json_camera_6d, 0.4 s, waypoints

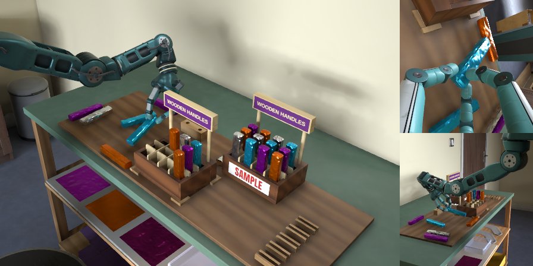R -158 -54 1428, -40 91 -9, -91 -41 -5, 20, tips 0 -23 152, 7 4 149, -20 12 152. Base. Camera 834, 2 -84 -55
{"arm": {"position": [-0.158, -0.054, 1.428], "rotation": [0.079, -0.063, -0.995, -0.913, -0.406, -0.046], "gripper": 0.020, "thumb": [0.000, -0.023, 0.152], "index": [0.007, 0.004, 0.149], "middle": [-0.020, 0.012, 0.152]}, "base": [0.000, 0.000, 0.000]}

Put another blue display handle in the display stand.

{"arm": {"position": [-0.158, -0.056, 1.427], "rotation": [0.080, -0.062, -0.995, -0.912, -0.407, -0.048], "gripper": 0.004, "thumb": [0.000, -0.010, 0.146], "index": [0.006, 0.003, 0.149], "middle": [-0.006, -0.001, 0.143]}, "base": [0.000, 0.000, 0.000]}
